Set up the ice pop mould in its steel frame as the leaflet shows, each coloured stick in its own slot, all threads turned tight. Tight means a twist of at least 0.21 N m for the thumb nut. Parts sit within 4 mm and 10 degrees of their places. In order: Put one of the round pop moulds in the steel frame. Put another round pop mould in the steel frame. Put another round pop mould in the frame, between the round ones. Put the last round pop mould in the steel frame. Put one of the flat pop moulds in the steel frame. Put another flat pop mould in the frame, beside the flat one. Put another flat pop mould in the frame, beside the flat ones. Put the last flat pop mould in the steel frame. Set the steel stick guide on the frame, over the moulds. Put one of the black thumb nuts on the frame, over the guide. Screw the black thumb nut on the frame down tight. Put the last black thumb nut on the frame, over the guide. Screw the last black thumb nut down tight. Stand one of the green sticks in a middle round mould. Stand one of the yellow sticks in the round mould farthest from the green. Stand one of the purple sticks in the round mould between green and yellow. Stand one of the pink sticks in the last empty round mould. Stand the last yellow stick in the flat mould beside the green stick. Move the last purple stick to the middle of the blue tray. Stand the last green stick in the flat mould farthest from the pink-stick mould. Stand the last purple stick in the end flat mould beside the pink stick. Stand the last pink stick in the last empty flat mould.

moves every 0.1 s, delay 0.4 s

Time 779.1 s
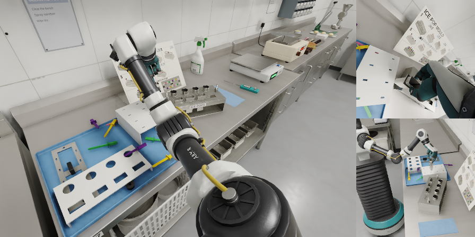C539 R480584416529596496470513594010t515530623i515564625m506545562r490543556l478542551e506584342 E443538

R552497520
R551498520
R551498520
R552497520
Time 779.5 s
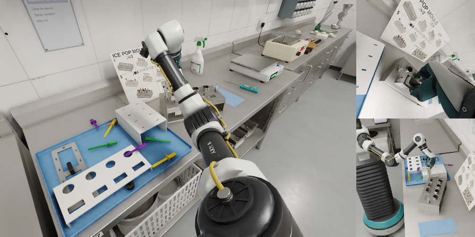C539 R499584424529596496470513594010t515530623i515564625m506545562r490543556l478542551e521581345 E443538

R551497520
R543500516501499500500
R534502513
R530503511
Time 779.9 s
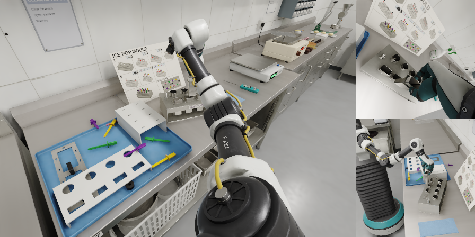C539 R524584435528596496470513594010t515530623i515564625m506545562r490543556l478542551e535571346 E443538

R520509506
R510515501
R504512498
hold
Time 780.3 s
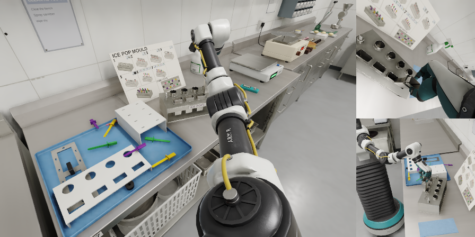C539 R541585442527596496469512594010t515530623i515564625m506545562r490543556l478542551e530563348 E443538

R499499496
hold
hold
hold
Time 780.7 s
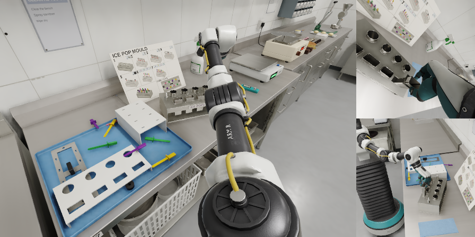C539 R546590444528596497469512594010t515530623i515564625m506545562r490543556l478542551e531563348 E443538

hold
hold
R498505497502499501500
R497511497504498501500
R498520496504498501500
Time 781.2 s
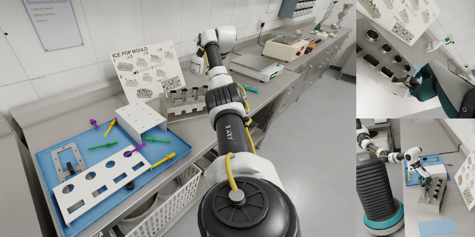C539 R546590444528596497469512594010t515530623i515564625m506545562r490543556l478542551e531563348 E443538

R499527496
R500532496
R500532496
R499527496
